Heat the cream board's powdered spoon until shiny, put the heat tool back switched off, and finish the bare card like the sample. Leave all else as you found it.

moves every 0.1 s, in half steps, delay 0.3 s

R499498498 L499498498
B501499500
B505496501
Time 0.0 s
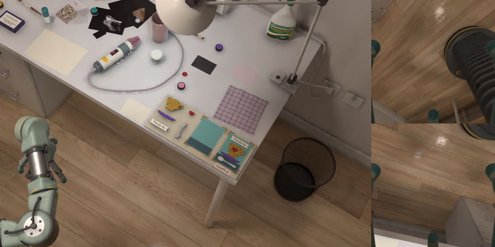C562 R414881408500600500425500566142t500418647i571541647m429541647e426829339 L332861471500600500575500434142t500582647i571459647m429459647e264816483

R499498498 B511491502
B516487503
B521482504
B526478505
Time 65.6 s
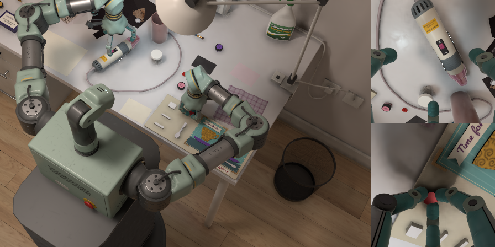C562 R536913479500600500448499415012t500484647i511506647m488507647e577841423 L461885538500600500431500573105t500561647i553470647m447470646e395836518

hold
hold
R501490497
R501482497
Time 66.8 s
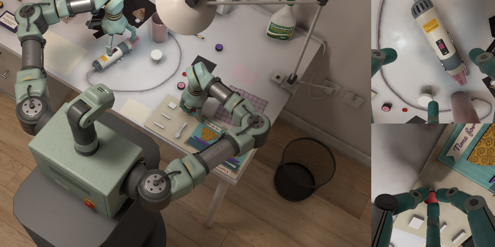C562 R536908479500600500448500415011t500484647i511506647m489507647e577838423 L461885538500600500431500573105t500561647i553470647m447470646e395836518

R550494428
R559494415t500504498i497497498m503496498e548490416
R561494414e542488412
R554498422500502500500
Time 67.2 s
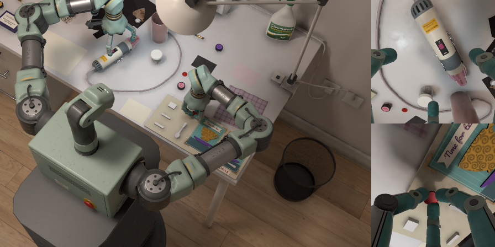C562 R539908475500600500448500415011t500484647i511506647m489507647e580838420 L461885539500600500431500573105t500561647i553470647m447470646e395836518

R536508445
R522516468
R509524486
R502524495
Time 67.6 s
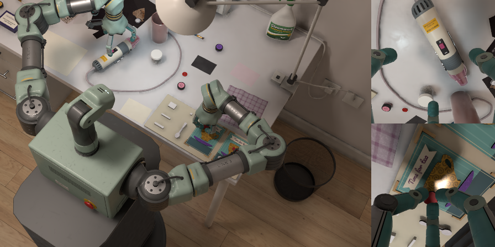C562 R549907460500600500447500415011t500484647i511506647m489506647e587836405 L462885538500600500431500573105t500561647i553470647m447470646e395836518

R499518498
hold
R499500498
hold
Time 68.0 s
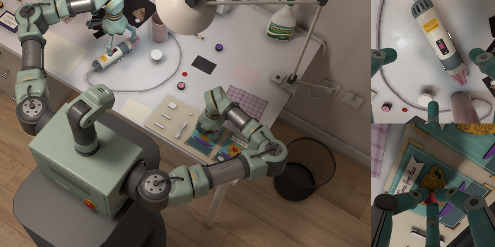C562 R551911458500600500447500415011t500484647i511506647m489506647e589838400 L462885538500600500431500573105t500561647i553470647m447470646e395836518

hold
hold
hold
hold
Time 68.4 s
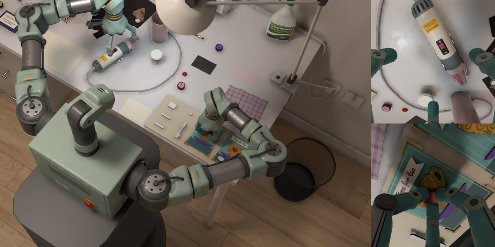C562 R551912458500600500447500415011t500484647i511506647m489506647e589839400 L462885538500600500431500573105t500561647i553470647m447470646e395836518

R498496501
hold
hold
R499498498
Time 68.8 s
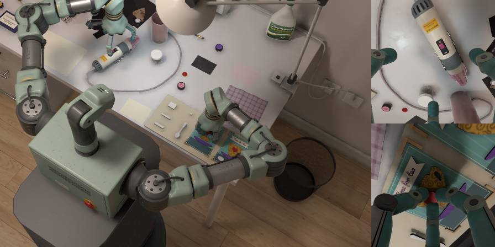C562 R551912458500600500447500415011t500484647i511506647m489506647e589839400 L462885538500600500431500573105t500561647i553470647m447470646e395836518

hold
Rt500503499i498498499m503498499
Rt500501500i499499500m501499500
Rt500499500i501500500m499500500
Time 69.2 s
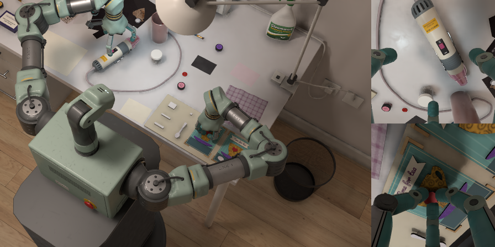C562 R551912458500600500447500415011t500484647i511506647m489506647e589839401 L462885538500600500431500573105t500561647i553470647m447470646e395836518

Rt500498500i502501500m498501500
Rt500497499i503502499m497502499
Rt500496500i504502500m496502500
Rt500492500i509505500m491505500
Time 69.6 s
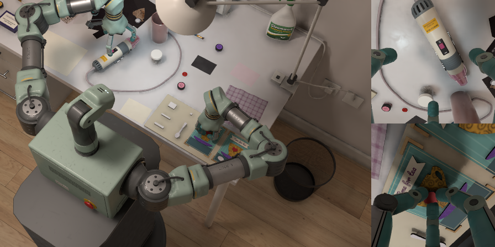C562 R551912458500600500447500415013t500483647i511506647m488506648e589839401 L462885538500600500431500573105t500561647i553470647m447470646e395836518

Rt500494500m493505500
Ri506504500
hold
R499496498
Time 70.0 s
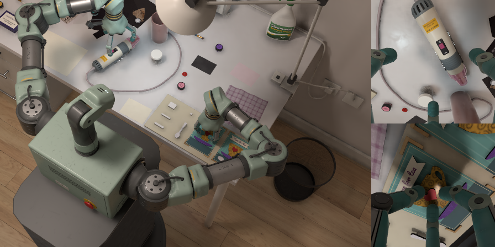C562 R551912458500600500447500415025t500477647i517509647m482509647e589839401 L462885538500600500431500573105t500561647i553470647m447470646e395836518

R498488496498500501500
R496478493493500504500
R493476488485500510500t500501500
R489480483474500516500
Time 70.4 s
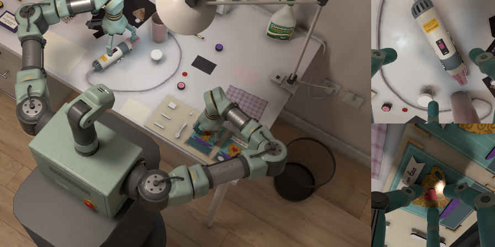C562 R551912458500600500447500415033t500475647i521512647m479512647e589839401 L462885538500600500431500573105t500561647i553470647m447470646e395836518

R486486482473500517500
R487488484474500516500
R492492489
hold
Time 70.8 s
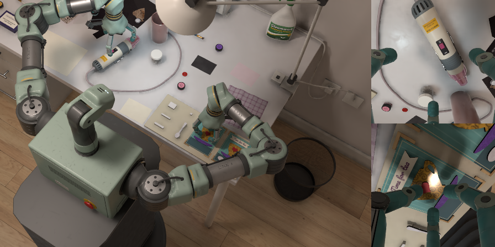C562 R550909456493599489447488416033t500476647i521512647m479512647e588837402 L462885538500600500431500573105t500561647i553470647m447470646e395836518

hold
hold
hold
R499506498
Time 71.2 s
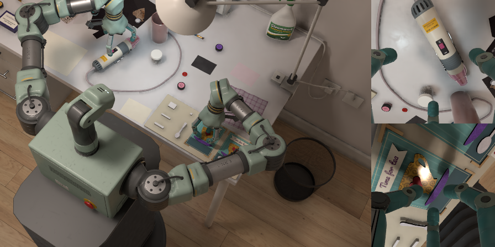C562 R548908454488597481448477417033t500476647i521512647m479512647e588836404 L462885538500600500431500573105t500561647i553470647m447470646e395836518

R501514497
R501520497
R502520499
hold
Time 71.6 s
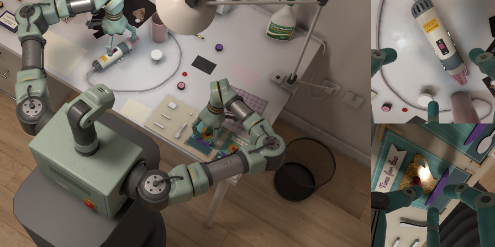C562 R548908454488597481448477417033t500476647i521512647m479512647e588836404 L461885538500600500431500573105t500561647i553470647m447470646e395836518

hold
Rt500497501
R497502495498498501500t500496501
R495490494498496501500
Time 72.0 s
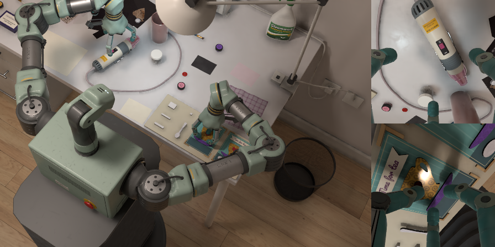C562 R549911454488598481448478417031t500478646i521512647m479512647e587838404 L461885538500600500431500573105t500561647i553470647m447470646e395836518

R488476495501488502500t500495502
R471476497507468501500
R454482499512448501500t500500501
R441492499515434499500t500502500
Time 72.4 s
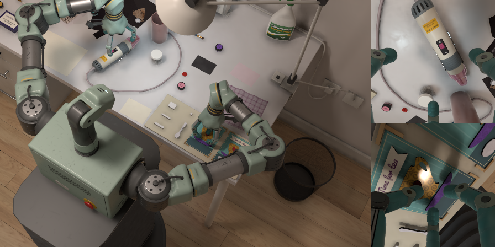C562 R548910454488597481450478417033t500475646i521512647m479512647e587838404 L462885538500600500431500573105t500561647i553470647m447470646e395836518

R436498498515428499500t500502499
R434500499518424500500
R436500498516424501500
R436498498518424500500
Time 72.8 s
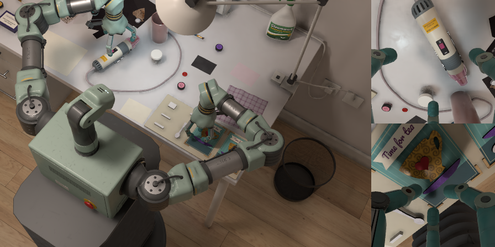C562 R541908454494599485478484404033t500475647i521512647m479512647e586835408 L461885538500600500431500573105t500561647i553470647m447470646e395836518

R437498497516428501500
R446498497514440501500
R460500496512454501500
R477498499507472501500
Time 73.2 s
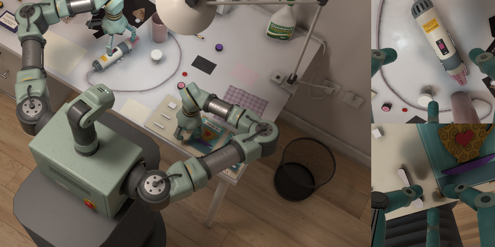C562 R529908455500600494524494403033t500476646i521512647m479512647e583834414 L461885538500600500431500573105t500561647i553470647m447470646e395836518

hold
hold
hold
R499508498
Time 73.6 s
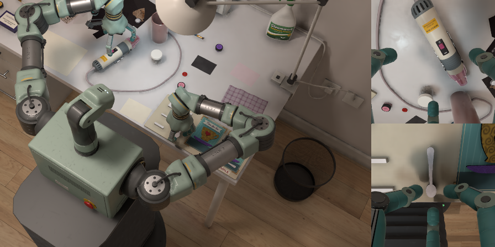C562 R523908455500600500548500412033t500476646i521512647m479512647e580833419 L461885538500600500431500573105t500561647i553470647m447470646e395836518

R498520501500502500500
R498526501
R499524498
R501514497
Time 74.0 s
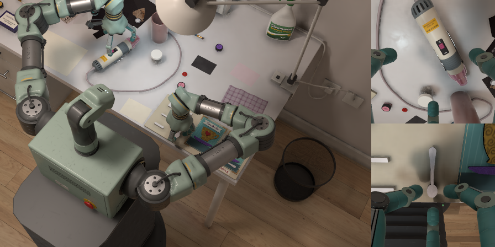C562 R523909455500600500549500413033t500476646i521512647m479512647e580833419 L461885538500600500431500573105t500561647i553470647m447470646e395836518

hold
hold
hold
Rt500504500i496498500m504497500
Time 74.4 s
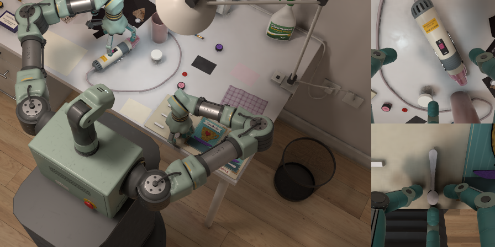C562 R523913455500600500548500412033t500476646i521512647m479512647e580836420 L461885538500600500431500573105t500561647i553470647m447470646e395836518

Ri496497500m505497500
Rt500505500i496497500
Rt500505500i495497500m505497499
Rt500505500i495497500m505497499
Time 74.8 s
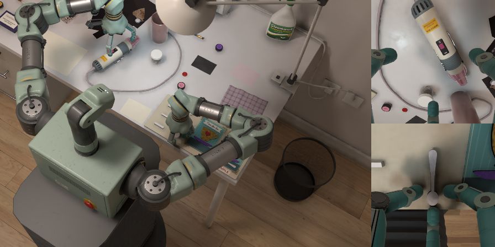C562 R523913455500600500548500412030t500477646i520512647m480511647e580836419 L461885538500600500431500573105t500561647i553470647m447470646e395836518

Rt500505500m505497500
Rt500505500i495497500m501500500
Rt500502499i497498498m502499499
Ri496498497m504498497
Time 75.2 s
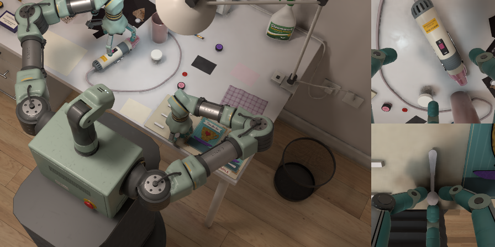C562 R523913455500600500548500412018t500483647i515508647m485508647e580836419 L461885538500600500431500573105t500561647i553470647m447470646e395836518

hold
Ri497498498m503498498
Rt500503499
hold
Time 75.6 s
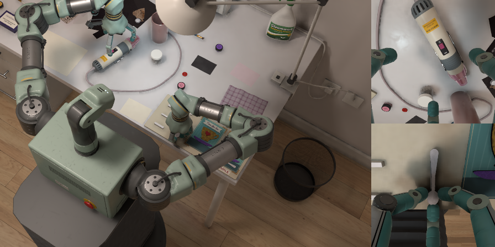C562 R523913455500600500548500412016t500483647i514508646m486508646e580836419 L461885538500600500431500573105t500561647i553470647m447470646e395836518

hold
R499490498
R499482498
R499472498
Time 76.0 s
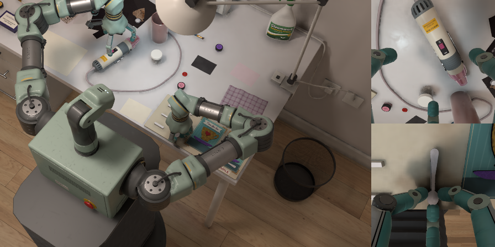C562 R523913455500600500548500412016t500484647i514508646m486508646e580836419 L461885538500600500431500573105t500561647i553470647m447470646e395836518

R501468497
R501474497
hold
hold
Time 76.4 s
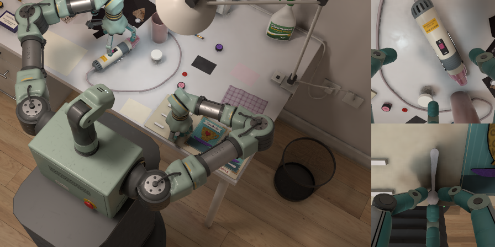C562 R522910455500600500548500412016t500484647i514508646m486508646e580834419 L461885538500600500431500573105t500561647i553470647m447470646e395836518

hold
R504498495501516502500
R511496494500534504500
R518496491498554505500
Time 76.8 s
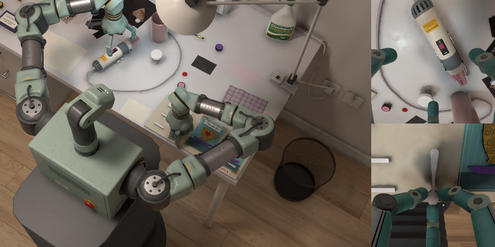C562 R523908455500600500548500412016t500484647i514508646m486508646e580832419 L461885538500600500431500573105t500561647i553470647m447470646e395836518

R524496490497568508500
R526496489497574508500
R527498488497576508500t500503498i498498499
R527498488499576507500e520522456
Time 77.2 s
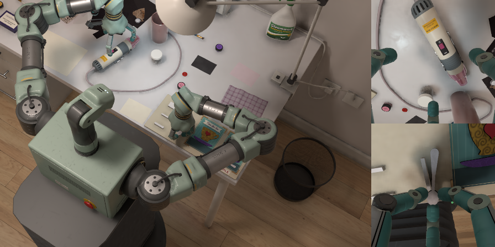C562 R524908454498600500528500404016t500484647i514508646m486508646e582834416 L461885538500600500431500573105t500561647i553470647m447470646e395836518

R527496488499576507500e520518453
R525496487497576508500
R525496487497576508500
R525496487497578508500
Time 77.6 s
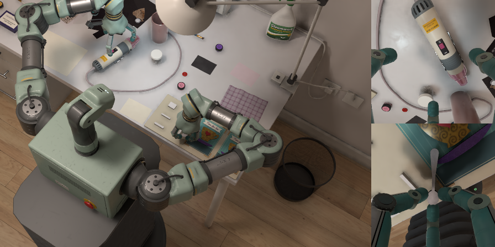C562 R529908453492600501482499402016t500484646i514508646m486508646e586839408 L461885538500600500431500573105t500561647i553470647m447470646e395836518

R526496489499576507500
R521498489499572507500
R518502491499564507500
R511508492498546505500
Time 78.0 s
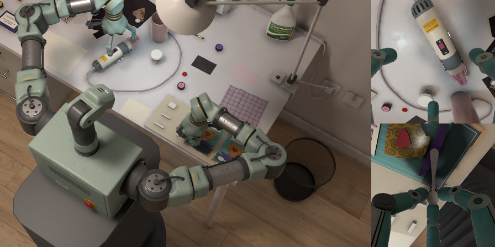C562 R534907451489599504439496421016t500484646i514508646m486508646e589842400 L461885538500600500431500573105t500561647i553470647m447470646e395836518

R511514494499526503500
R505520497
R503522496500504500500
R499516498
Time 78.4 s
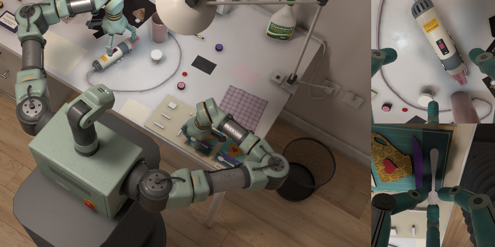C562 R537908450487599508416493447016t500484646i514508646m486508646e591846393 L462885538500600500431500573105t500561647i553470647m447470646e395836518

hold
hold
hold
Rt500502499i498498499m501499499
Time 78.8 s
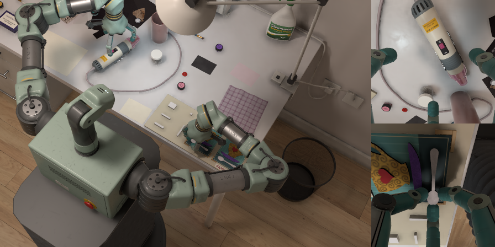C562 R537912449487599508414493450016t500484646i514508646m486508646e591849391 L462885538500600500431500573105t500561647i553470647m447470646e395836518

Rt500501500i499499500m501500500
Rt500499500i501500500m499500500
Rt500498500i502501500m498501500
Rt500496500i503502500m497502500
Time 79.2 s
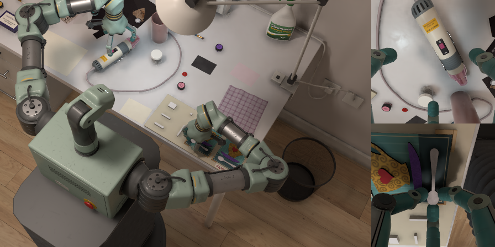C562 R537912450487599508414493450016t500484646i514508646m486508646e591849392 L462885538500600500431500573105t500561647i553470647m447470646e395836518

Rt500495500i504502500m496502500
Ri504503500m496503500
Rt500497500
Rm498501500
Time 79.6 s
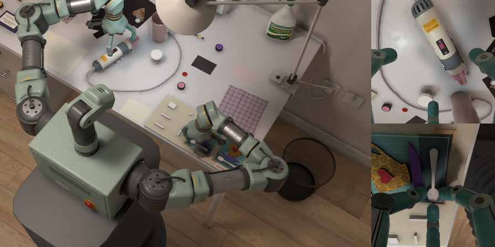C562 R537912450487599508414493450021t500481646i516509647m484509646e591849392 L462885538500600500431500573105t500561647i553470647m447470646e395836518

Ri501501500
hold
R498488496498500501500i501500500
R496480493495500503500
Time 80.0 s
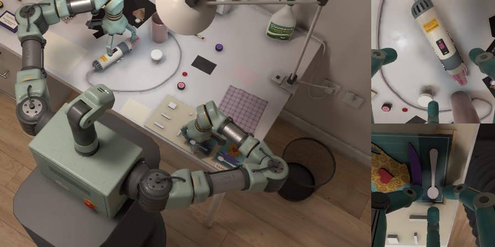C562 R537912450487599508414493450029t500477646i519511647m481511646e591849392 L462885538500600500431500573105t500561647i553470647m447470646e395836518

R492478489483498507500
R489484483473498510500
R487490484472498510500
R488494486473498510500
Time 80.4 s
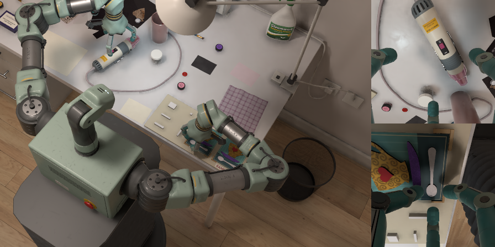C562 R537910449486599506414491450030t500477646i520512647m480511646e591848392 L462885538500600500431500573105t500561647i553470647m447470646e395836518

R493496490
hold
R498496496498500501500
hold
